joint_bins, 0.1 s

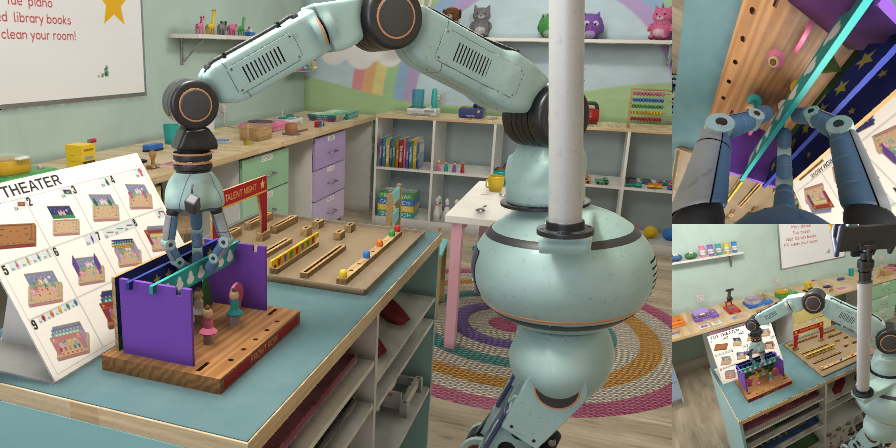R joints -44 55 60 -3 62 44, 461 457 136, -2 0 -100, 100 2 -2, 23, tips 0 -23 146, 15 9 146, -15 9 146. Torso joints 309. Base. Camera -120 1361 476, 35 -90 -25, -93 -36 2

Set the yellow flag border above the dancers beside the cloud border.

128 127 128 128 129 128 44 128 128 128 129 128 127 128 128 128 128 128 128 128
